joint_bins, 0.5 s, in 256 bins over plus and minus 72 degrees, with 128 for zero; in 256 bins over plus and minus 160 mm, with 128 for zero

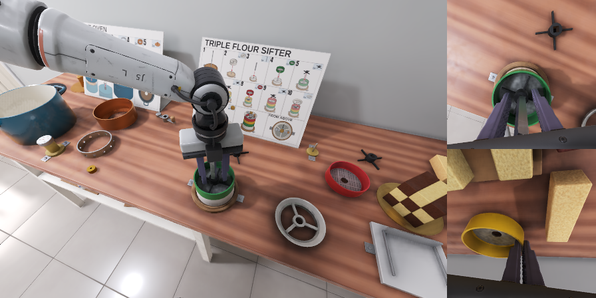R joints 87 65 -120 37 -63 30 -1, 567 -771 833, 55 -34 -77, 53 85 0, 5. L joints 113 14 -120 101 -70 64 -91, 419 40 874, 1 0 -100, 23 -97 0, 44. Torso joints 321. Base. Camera 149 3 1288, 67 3 -74, 4 -100 0

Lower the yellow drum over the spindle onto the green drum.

145 138 136 137 125 145 105 0 134 130 137 117 138 143 117 87 128 128 128 128
